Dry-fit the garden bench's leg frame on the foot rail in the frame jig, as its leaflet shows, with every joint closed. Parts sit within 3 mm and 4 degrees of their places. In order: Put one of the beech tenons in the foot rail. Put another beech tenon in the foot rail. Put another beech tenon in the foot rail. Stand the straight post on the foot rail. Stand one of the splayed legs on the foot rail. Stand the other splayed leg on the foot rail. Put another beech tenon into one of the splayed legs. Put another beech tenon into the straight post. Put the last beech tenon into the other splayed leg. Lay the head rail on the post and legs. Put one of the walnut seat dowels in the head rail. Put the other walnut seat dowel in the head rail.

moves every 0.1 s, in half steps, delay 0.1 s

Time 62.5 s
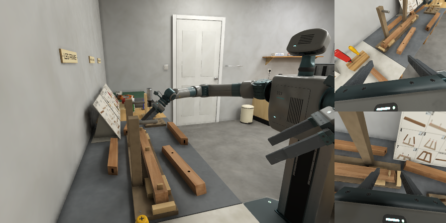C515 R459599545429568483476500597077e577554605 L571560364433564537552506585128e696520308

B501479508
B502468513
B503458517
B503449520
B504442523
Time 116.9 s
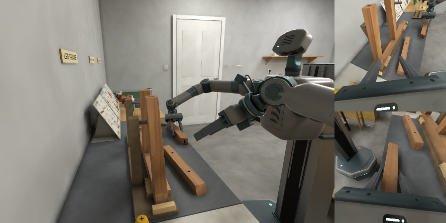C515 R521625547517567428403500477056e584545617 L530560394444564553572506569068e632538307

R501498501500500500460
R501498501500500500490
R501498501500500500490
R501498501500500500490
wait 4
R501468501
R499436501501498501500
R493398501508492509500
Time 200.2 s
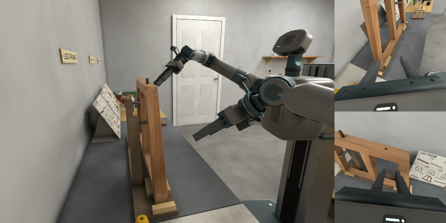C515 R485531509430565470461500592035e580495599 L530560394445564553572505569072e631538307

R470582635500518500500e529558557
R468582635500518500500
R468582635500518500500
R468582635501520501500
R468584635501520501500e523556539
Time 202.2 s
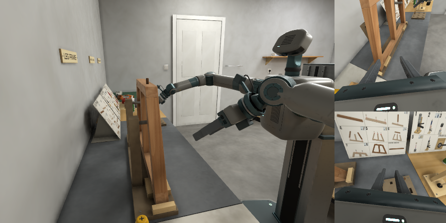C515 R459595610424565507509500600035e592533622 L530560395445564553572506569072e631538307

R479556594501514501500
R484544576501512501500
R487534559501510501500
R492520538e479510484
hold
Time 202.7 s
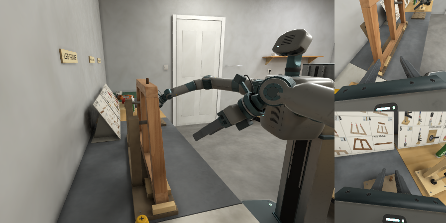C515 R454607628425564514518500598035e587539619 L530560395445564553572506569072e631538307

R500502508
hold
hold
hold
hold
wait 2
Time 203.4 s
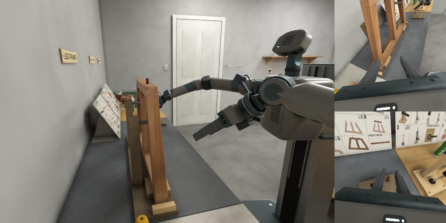C515 R453608631425564515519500598035e586539618 L530560395445564553572505569072e631538307

R503498494
hold
hold
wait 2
R503514500
R503530497500500500490
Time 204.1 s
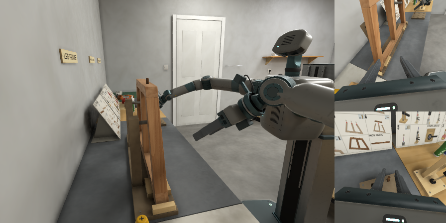C515 R453608630425564515519500598035e586539618 L530560395445564553572505569072e631538307

R503544497
R503546497
R503542497
R503532497
R503520497
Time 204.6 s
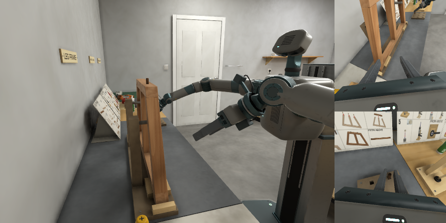C515 R454616630425564515519500598025e585543617 L530560395445564553572505569072e631538307

hold
hold
R504500499500500500476
hold
hold
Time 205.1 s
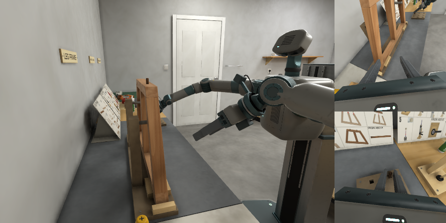C515 R454618629425564515519500598012e584544617 L530560395445564553572505569072e631538307

hold
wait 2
R503470497
R503438492
R502400473499496501500
R506380451499490501500e518442513
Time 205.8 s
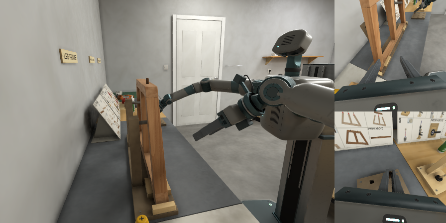C515 R454616630425564515520499598011e585543618 L530560395445564553572505569072e631538307

R509376425500486500500
R513380406500482500500
R513386391500478500500
R513388386500476500500
R513388383499476499500
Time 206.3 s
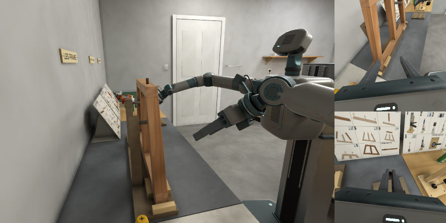C515 R455594616424564509511500599011e590532620 L530560395445564553572505569072e631537307

R515388382499476499500e502450493
R515388382499476499500e498448489
R515388382500476500500e495448486
R516388383500476500500e493452484
R515388382500476500500e485452478
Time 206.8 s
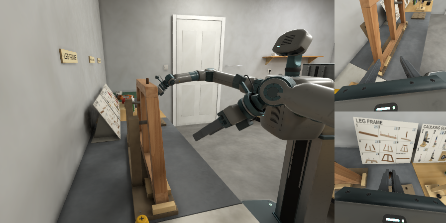C515 R457573594423564497496500600011e591523620 L530560395445564553572505569072e631538307

R516390383500476500500e482452475
R516390383500476500500
R516388383500476500500
R516388383500476500500
R516390383500476500500
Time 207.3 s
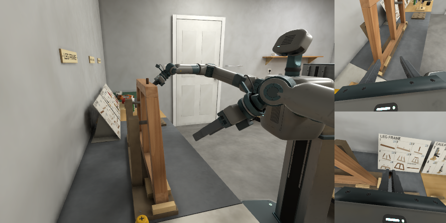C515 R459552572425564485480500598011e589514616 L530560395445564553572505569072e631538307

R516388383500476500500
R516388383499476499500e470446451
R516388383500476500500e469444447
R516388383499476501500e469444444
R518388385499478501500
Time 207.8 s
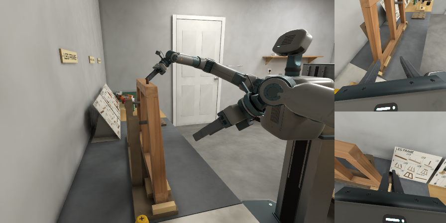C515 R462531549428564473465500594011e584504608 L530560394445564553572505569072e631538307

R516388386499478501500
R518390385500476500500
R518394382500476500500
R519404377500476500500
R519436375499476501500
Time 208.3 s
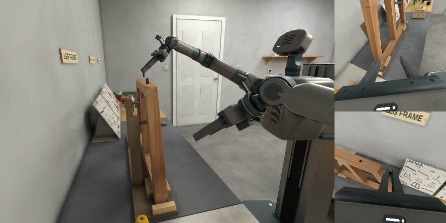C515 R465510527433564463451500587011e578494596 L530560394445564553572505569072e631538307

R517472375499476501500
R498504390499480501500
R480520409499484501500
R465520434e458508441
R462516454
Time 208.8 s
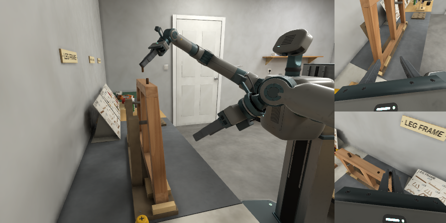C515 R466504504439564453439500579011e571491584 L530560394445564553572505569072e631538307

R472506474
hold
hold
hold
hold
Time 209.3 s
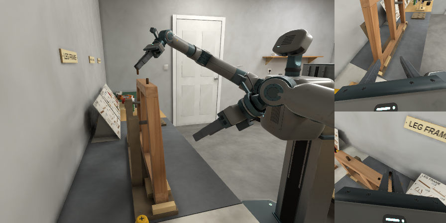C515 R460506498440564452438500578011e567492578 L530560394445564553572505569072e631538307

hold
hold
hold
hold
R503498506
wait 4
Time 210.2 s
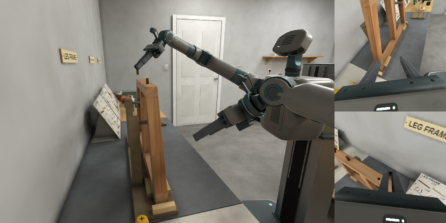C515 R460506499440564452438500578011e567492578 L530560394445564553572505569072e631538307

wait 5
R516502485501500499500
R531508468
R541514453503500497500
R542520452
R532524464
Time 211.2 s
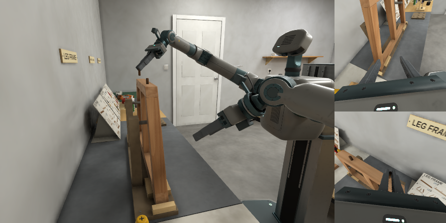C515 R464508494440565453438500578011e567491578 L530560394445564553572505569072e631538307

R522526479
R512520492
hold
hold
R504500502
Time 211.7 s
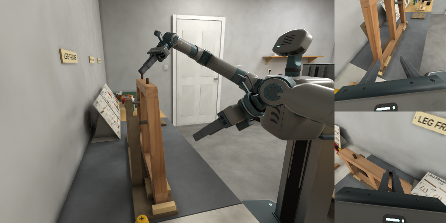C515 R467512490441565453438500578011e567491578 L530560394445564553572505569072e631538307

hold
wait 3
R501500504
R500506503
R500510503
R503514503
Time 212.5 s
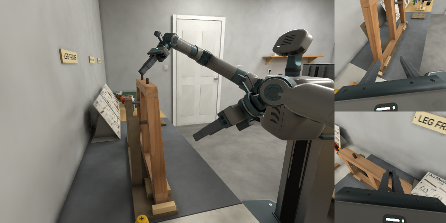C515 R467513490441565453438500578011e567491578 L530560394445564553572505569072e631538307

R503514503
R504514502
R503514503
R503514503
R503514503
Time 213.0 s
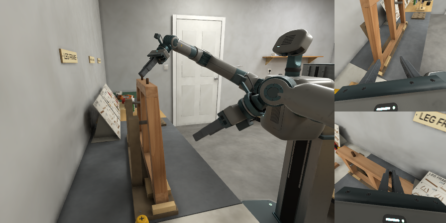C515 R467516490441565453438500578011e567492579 L530560394445564553572505569072e631538307

R503514503
R503512503500500500517
hold
hold
hold
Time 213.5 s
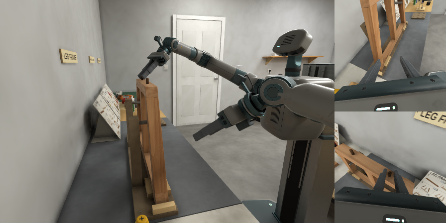C515 R467518490441565453438500578028e567493580 L530560394445564553572505569072e631538307

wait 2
R515474510
R530450524
R557434546
R582436563e558474561
R599454579e571484584
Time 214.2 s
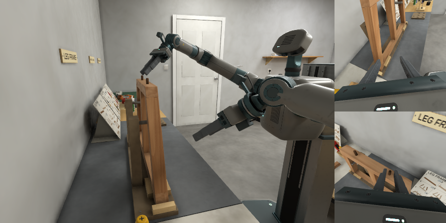C515 R471512493441565453438500578028e569491582 L530560394445564553572505569072e631538307

R609474587500500500533e578496594
R608490585e575508594
R598498578e571512584
R584500566
R569502553
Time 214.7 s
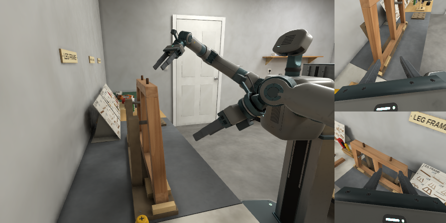C515 R490507509440565453438500579061e584490599 L530560394445564553572505569072e631538307

R547500535
hold
hold
hold
hold
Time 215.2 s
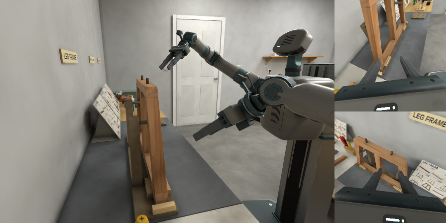C515 R497508514440565453438500578061e591492607 L530560394445564553572505569072e631538307

hold
hold
R503498503
hold
hold
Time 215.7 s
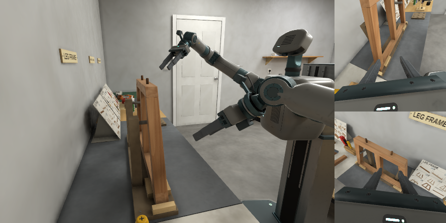C515 R498508514441565453438500578061e591492607 L530560394445564553572505569072e631538307

hold
hold
hold
hold
hold
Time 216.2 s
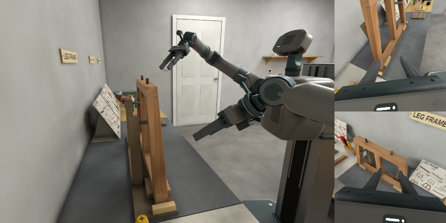C515 R497508514441565453438500578061e591492607 L530560394445564553572505569072e631538307

done
